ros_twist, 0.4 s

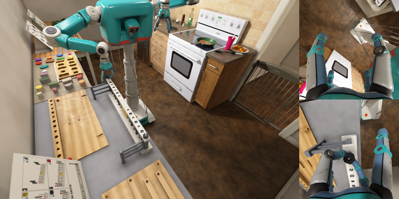R 328 -321 171, 0 -1 -100, 79 61 -1, 20, tips 0 -17 122, 84 0 118, 0 17 122, -76 0 122. L 330 151 446, 0 0 -100, 0 -100 0, 126, tips 0 73 123, 73 0 123, 0 -73 123, -73 0 123. Base. Camera 1219 -518 764, -61 39 -69, 52 85 3

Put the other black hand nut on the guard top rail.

right_twist: {linear: {x: -0.002, y: -0.001, z: -0.024}, angular: {x: 0.00, y: 0.00, z: 0.00}}
right_gripper: {position: 0.006}
right_thumb: {thumb_x: 0.000, thumb_y: 0.000, thumb_z: 0.000}
right_index: {index_x: 0.000, index_y: 0.000, index_z: 0.000}
right_middle: {middle_x: 0.000, middle_y: 0.000, middle_z: 0.000}
right_ring: {ring_x: 0.000, ring_y: 0.000, ring_z: 0.000}
left_twist: {linear: {x: 0.000, y: 0.000, z: 0.000}, angular: {x: 0.00, y: 0.00, z: 0.00}}
left_gripper: {position: 0.126}
left_thumb: {thumb_x: 0.000, thumb_y: 0.000, thumb_z: 0.000}
left_index: {index_x: 0.000, index_y: 0.000, index_z: 0.000}
left_middle: {middle_x: 0.000, middle_y: 0.000, middle_z: 0.000}
left_ring: {ring_x: 0.000, ring_y: 0.000, ring_z: 0.000}
cmd_vel: {linear: {x: 0.000, y: 0.000}, angular: {z: 0.000}}
